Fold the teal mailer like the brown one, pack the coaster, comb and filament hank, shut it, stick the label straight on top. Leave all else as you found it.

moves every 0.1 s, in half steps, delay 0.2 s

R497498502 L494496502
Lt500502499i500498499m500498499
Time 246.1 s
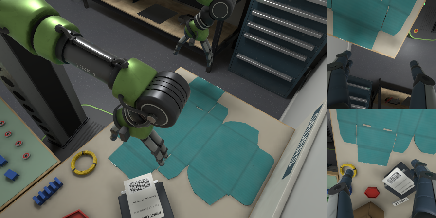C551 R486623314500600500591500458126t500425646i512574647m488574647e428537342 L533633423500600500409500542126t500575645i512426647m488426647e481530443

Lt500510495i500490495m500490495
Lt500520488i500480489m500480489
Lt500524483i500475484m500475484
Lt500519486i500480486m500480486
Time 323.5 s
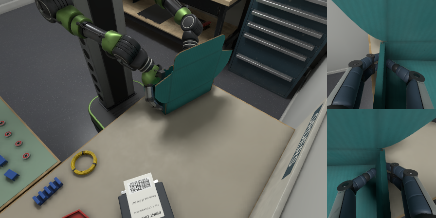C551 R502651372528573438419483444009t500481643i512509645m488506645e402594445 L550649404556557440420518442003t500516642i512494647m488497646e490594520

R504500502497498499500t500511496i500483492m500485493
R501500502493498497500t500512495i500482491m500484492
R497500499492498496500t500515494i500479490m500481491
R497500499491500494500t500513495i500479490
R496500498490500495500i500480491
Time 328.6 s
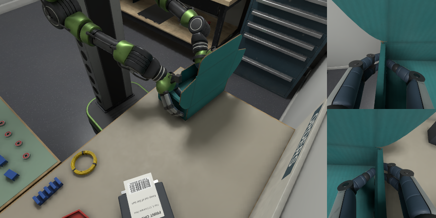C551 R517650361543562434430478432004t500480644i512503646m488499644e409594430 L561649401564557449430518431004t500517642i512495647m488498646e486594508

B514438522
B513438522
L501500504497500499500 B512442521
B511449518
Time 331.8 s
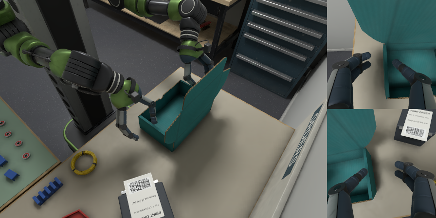C551 R484631332537582457423502436060t500460645i512538647m488537646e381594396 L539628385541582459423506436048t500533645i512468647m488468646e463594472

R418498386513546508500 L543464515523540499500
R420498385513546508500 L543464515523540499500
R420498385513546506500 L546462515521538491500
R420498385513546506500 L549460516516534485500
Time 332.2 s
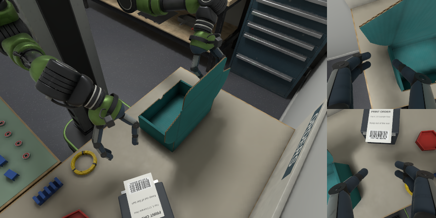C551 R472631316525587457411503455060t500460645i512538647m488537646e383594395 L545623387533586461412512453047t500533645i512468647m488468646e472593466

R419500383513544506500 L550458518510528475500
R419498383514544507500 L550458518504522469500
R419498383516542506500 L535468513501514476500
R420498385518542505500
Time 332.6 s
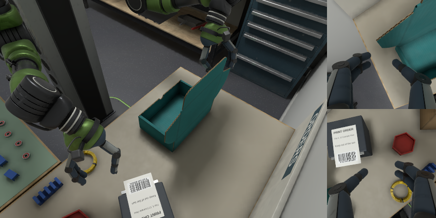C551 R457631295510591460402502481060t500460645i512538647m488537646e390594387 L554616390535586462407526473047t500533645i512468647m488468646e482591460

R426498395515538505500 L505492504500502493500
R438498409512532504500 L501498502
R458498439508522502500
hold
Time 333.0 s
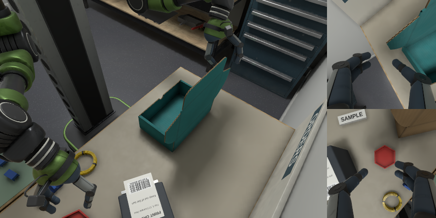C551 R446631278500595467400501503060t500460645i512538647m488537646e394593375 L557614390539583461408532476047t500533645i512468647m488468646e482591460

hold
hold
hold
hold
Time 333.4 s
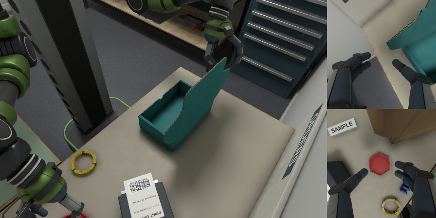C551 R443631274498595470400500508060t500460645i512538647m488537646e395592372 L557614390540583461409532476047t500533645i512468647m488468646e482591460

hold
R498498501 L499498503
L499498506
R498498504
hold
L499498503
